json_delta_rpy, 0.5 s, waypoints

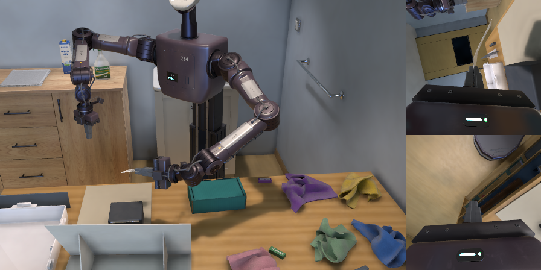R 417 -302 162, 0 0 -100, 1 100 0, 0. L 573 123 212, 24 -96 -14, 23 19 -96, 0. Base. Camera 1545 1013 1067, -74 -47 -48, -54 84 1

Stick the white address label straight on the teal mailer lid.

{"right": {"position": {"x": -0.2, "y": -0.3, "z": 0.1}}, "left": {"position": {"x": -82.8, "y": -52.2, "z": 12.4}, "rotation": {"roll": 2.6, "pitch": -4.3, "yaw": -8.9}}}
